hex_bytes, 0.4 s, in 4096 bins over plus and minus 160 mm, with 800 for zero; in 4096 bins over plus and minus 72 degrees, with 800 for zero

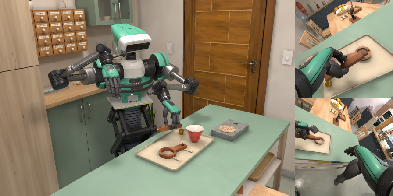R -173 378 1264, 0 100 0, 40 0 -91, 96, tips 15 -12 123, 21 106 124, 4 106 125, -13 107 122, -28 104 102. L 95 573 1253, -13 98 -16, -76 0 65, 15, tips 15 -32 124, 24 -62 125, 6 -62 125, -10 -41 57, -22 -40 52. Base. Camera 674, -1 31 95, 100 3 0

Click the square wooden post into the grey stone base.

8008008008008008000008008008008008008008008008008008008008008008005406624CB7FB9A180AFEA800800800800800800800800800800800800800800800800800800
